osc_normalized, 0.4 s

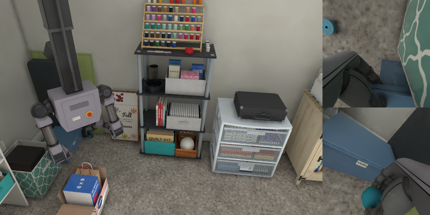R 363 -141 213, 5 2 -100, 87 49 5, 37, tips 15 19 124, 23 71 125, 5 72 126, -12 66 121, -32 66 110. L 339 121 144, 93 -6 -37, 37 23 90, 21, tips 15 -24 125, 21 -58 127, 5 -63 126, -12 -58 121, -29 -52 110. Base. Camera -1412 301 1679, 68 -49 -55, -58 -82 1

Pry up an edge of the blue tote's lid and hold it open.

[0.000, 0.000, 0.000, 0.000, 0.000, 0.000, 0.54, 0.000, 0.000, 0.000, 0.000, 0.000, -0.006, 0.000, 0.000, 0.000, 0.000, 0.000, 0.000, 0.000, 0.000, 0.000, 0.014, 0.020, 0.304, -0.182, 0.160, 0.003, 0.96, 0.022, -0.206, -0.093, -0.013, 0.111, -0.057, 0.000, 0.069, -0.027, 0.000, 0.023, -0.005, 0.000, 0.000, 0.000, 0.000, 0.000, 0.000]
